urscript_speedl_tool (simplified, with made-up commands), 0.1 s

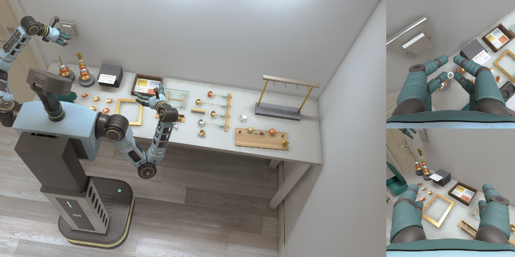R -132 1335 1041, -46 34 82, 87 0 49, 112, tips 19 -66 131, 19 66 131, -19 66 131, -19 -66 131. L -586 1299 1347, 46 77 45, 70 0 -72, 8, tips 19 12 131, 19 -12 131, -19 -13 131, -19 12 131. Base. Camera 1608, 5 85 53, 100 -6 0

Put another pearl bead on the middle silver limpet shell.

right: speedl(in_tool([0.003, -0.005, 0.002, 0.00, 0.00, 0.00]), a=5)
right: rq_move(0)
right: set_thumb([0.000, 0.000, 0.000])
right: set_index([0.000, 0.000, 0.000])
right: set_middle([0.000, 0.000, 0.000])
right: set_ring([0.000, 0.000, 0.000])
left: speedl(in_tool([-0.120, -0.060, 0.046, -0.04, 0.00, 0.04]), a=5)
left: rq_move(237)
left: set_thumb([0.000, 0.000, 0.000])
left: set_index([0.000, 0.000, 0.000])
left: set_middle([0.000, 0.000, 0.000])
left: set_ring([0.000, 0.000, 0.000])
set_base([0.000, 0.000, 0.00])
